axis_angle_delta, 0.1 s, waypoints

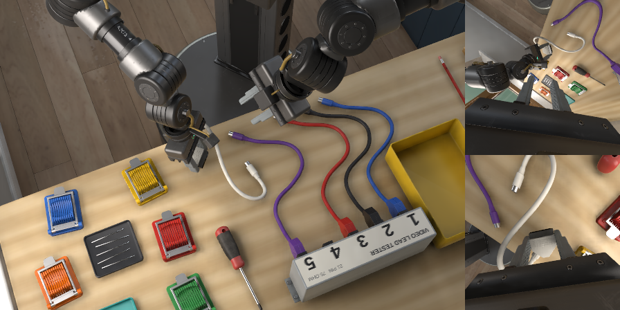R 465 179 51, -5 23 -97, 98 20 0, 46. L 437 305 345, 15 -48 -86, 41 82 -39, 33. Camera 974 600 1417, -37 -23 -90, -50 86 -2

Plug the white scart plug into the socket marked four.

right position: 0.2 0.7 9.8; rotation: 0.09 -0.65 0.75 6.9; gripper: 3.6
left position: 0.7 -1.3 -0.2; rotation: -0.75 -0.50 -0.43 1.1
